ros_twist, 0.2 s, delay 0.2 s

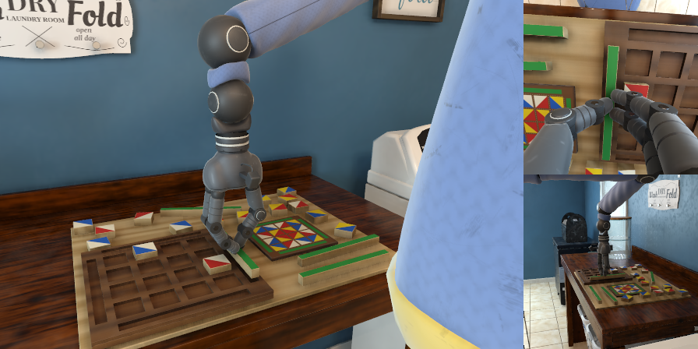R 618 -88 972, 0 -2 -100, 25 97 -2, 0, tips 0 -8 176, 15 9 177, -15 9 178. Base. Camera 76 325 1310, 72 -63 -29, -66 -75 1

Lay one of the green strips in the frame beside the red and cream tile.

twist: {linear: {x: -0.004, y: 0.006, z: -0.017}, angular: {x: 0.00, y: 0.00, z: 0.00}}
gripper: {position: 0.000}
thumb: {thumb_x: 0.000, thumb_y: 0.000, thumb_z: 0.000}
index: {index_x: 0.000, index_y: 0.000, index_z: 0.000}
middle: {middle_x: 0.000, middle_y: 0.000, middle_z: 0.000}
cmd_vel: {linear: {x: 0.000, y: 0.000}, angular: {z: 0.00}}
